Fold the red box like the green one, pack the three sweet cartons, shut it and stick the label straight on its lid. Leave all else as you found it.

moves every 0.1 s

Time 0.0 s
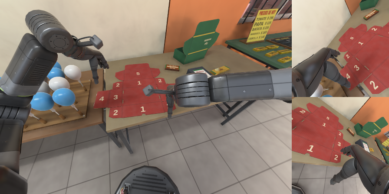C549 R526588319500600500509500600096t515488623i521606624m504606625r487607622l472604602e603534288 L448566349500600500490500400096t515512623i521394624m504394625r487393622l472396602e390563291 E506540

R500501499 L500500499
R500498499 L500498499
R500492499e500497498 L500491498501500500500e503495500
R501485498501500500500e500492495 L501484498e505489498
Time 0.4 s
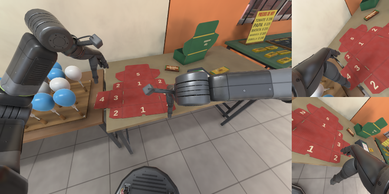C548 R526587320500600500510500600096t515488623i521606624m504606625r487607622l472604602e603535289 L448565350500600501490501400096t515512623i521394624m504394625r487393622l472396602e390564292 E506540

R501479498e500485493 L501478497e506483496
R500475498e500481492 L500476498e506480496
R500472499e499478492 L500472499e506477498
R500475500e499479493 L501475499e505478498
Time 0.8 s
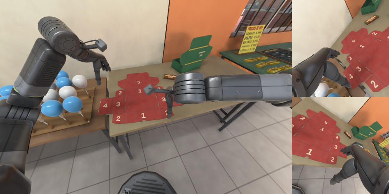C545 R527587326500600501510499600096t515488623i521606624m504606625r487607622l472604602e603539292 L448565356500600501490501400096t515512623i521394624m504394625r487393622l472396602e394567297 E506540

R500482499e499482494 L500481499e503482496
R500483499e499482494 L500483500e503483496
R500482499e500482495 L500482500e503482496
R501481500e500481495 L501481500e503481496
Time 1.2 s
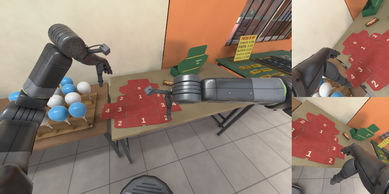C543 R527589331500600501510499600096t515488623i521606624m504606625r487607622l472604602e603541294 L449567360500600500490500400096t515512623i521394624m504394625r487393622l472396602e396569301 E506540

R501480500e499481495 L501480499e503480497
R501481500e499482496 L500481499e503482497
R500483500e499483496 L500483500e504483497
R500482499e499482496 L500482500e504482498
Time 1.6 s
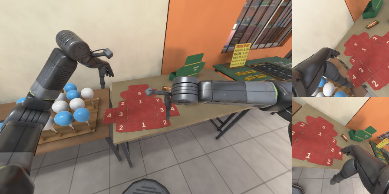C541 R528590335500600501510499600096t515488623i521606624m504606625r487607622l472604602e604543296 L449568365500600500490500400096t515512623i521394624m504394625r487393622l472396602e398571303 E506540

R500482499e499483497 L501482500e504483499
R500486499e499486498 L501487500e504486499
R500492500e500490498 L500492500e503490497
R501498500499500500500e500496499 L500498500500500500500e503497498
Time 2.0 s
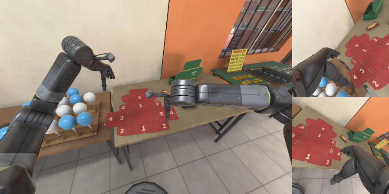C540 R528593337500600500510500600096t515488623i521606624m504606625r487607622l472604602e604545297 L449571367500600500490500400096t515512623i521394624m504394625r487393622l472396602e400573305 E506540

hold
hold
L500499499500500500500
hold
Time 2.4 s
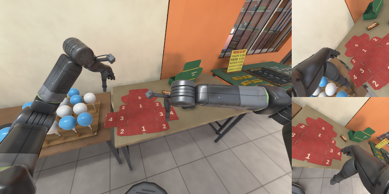C540 R528593337500600500510500600096t515488623i521606624m504606625r487607622l472604602e604545297 L450572367500600500490500400096t515512623i521394624m504394625r487393622l472396602e400573305 E506540

R500500499 E498504
E489518
E479537
E474544
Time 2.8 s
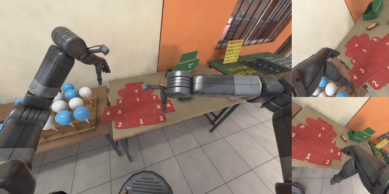C546 R522592340500600500504500600096t515488623i521606624m504606625r487607622l472604602e600543304 L442570365500600500496500400096t515512623i521394624m504394625r487393622l472396602e396572300 E503545

E480534
hold
hold
hold
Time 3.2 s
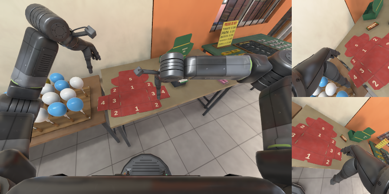C551 R516590342500600500499500600096t515488623i521606624m504606625r487607622l472604602e596542310 L435568363500600500501500400096t515512623i521394624m504394625r487393622l472396602e393570296 E500550

hold
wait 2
B500499501
B503493508
B507481520
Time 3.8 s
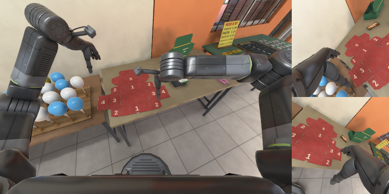C551 R516590342500600500499500600096t515488623i521606624m504606625r487607622l472604602e597542310 L435568363500600500501500400096t515512623i521394624m504394625r487393622l472396602e393570297 E500550

B513468534
B517457546
B521449554
B523445558
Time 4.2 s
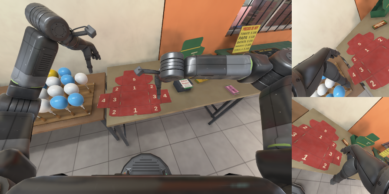C551 R516590342500600500499500600096t515488623i521606624m504606625r487607622l472604602e595542307 L435568363500600500501500400096t515512623i521394624m504394625r487393622l472396602e391570297 E500550

B523445558
L499501500 B521449556
B518457548
B514466537
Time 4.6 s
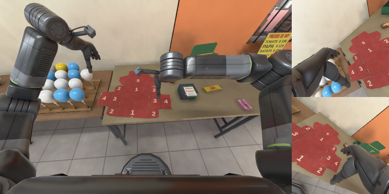C551 R516590342500600500499500600096t515488623i521606624m504606625r487607622l472604602e594542308 L435568363500600500501500400096t515512623i521394624m504394625r487393622l472396602e391570296 E500550

B509478524
B503491510
hold
hold
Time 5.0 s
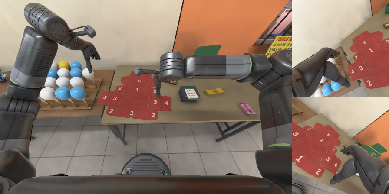C551 R516590342500600500499500600096t515488623i521606624m504606625r487607622l472604602e596542311 L435568363500600500501500400096t515512623i521394624m504394625r487393622l472396602e393570296 E500550

hold
hold
hold
hold
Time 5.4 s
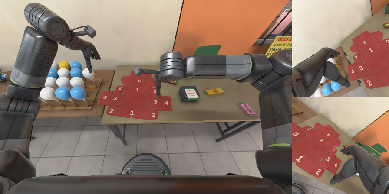C551 R516590342500600500499500600096t515488623i521606624m504606625r487607622l472604602e596542310 L435568363500600500501500400096t515512623i521394624m504394625r487393622l472396602e393570296 E500550

hold
hold
Li499500500m500507500r500502500
Li497500500m500533494r500520501l501508504
Li495500500m501555473r501551487l503537506
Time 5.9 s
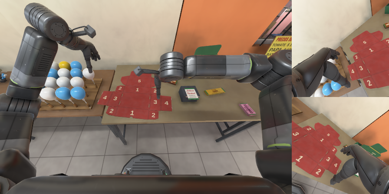C551 R516590342500600500499500600096t515488623i521606624m504606625r487607622l472604602e596542310 L435568363500600500501500400091t515512623i519394624m504417622r487407623l472401605e393570296 E500550

Li495500500m502550457r502562457l507561486
Lm502527461r502541448l506553460
Lr502514463l504526456
Lm501503492r501501487l500503474
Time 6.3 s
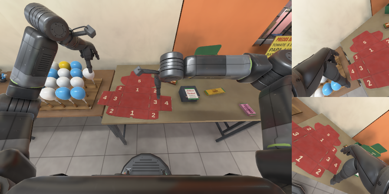C551 R516590342500600500499500600096t515488623i521606624m504606625r487607622l472604602e596542310 L435568363500600500501500400072t515512623i515395624m506456579r490460570l479462567e393570296 E500550

Lm500500495l500500492
Lm500500496r500500496l501500495
Rm500499500
Ri498500500m500488501r500494501l500499500 Lr500500498l500499497
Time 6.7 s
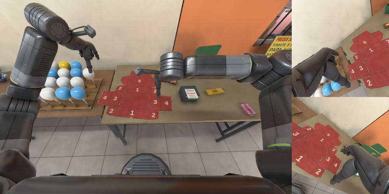C551 R516590342500600500499500600096t515488623i521606624m504605625r487607622l472604602e596542310 L435568363500600500501500400072t515512623i515395624m506457574r490460566l479461560e393570296 E500550

Ri496500500m500457488r500467498l502482507 Lr500500499
Ri495500500m502442464r502439474l505451500
Rm502457455r502446453l507438474
Ri498500500m502481466r504471452l505457454
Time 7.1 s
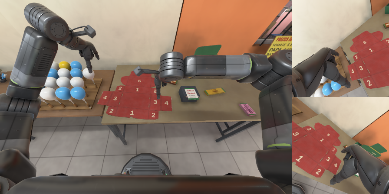C551 R516590342500600500499500600072t515488623i516604624m506546586r490542586l477543591e596542310 L435568363500600500501500400072t515512623i515395624m506457574r490460566l479461560e393570296 E500550

Rr502493474l503486462
Rm500498493r500499492l501500481
Rm500500495r500500494l501501493
Rm500500497
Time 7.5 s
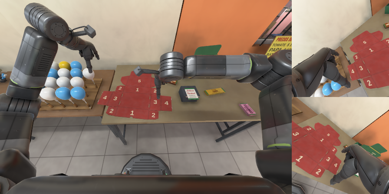C551 R516590342500600500499500600072t515488623i515605624m506543575r490540568l479539560e596542310 L435568363500600500501500400072t515512623i515395624m506457574r490460566l479461560e393570296 E500550

R500502499r500500498
R498504497498499502500r500500499
R494508493495499504500
R490511490492498506500
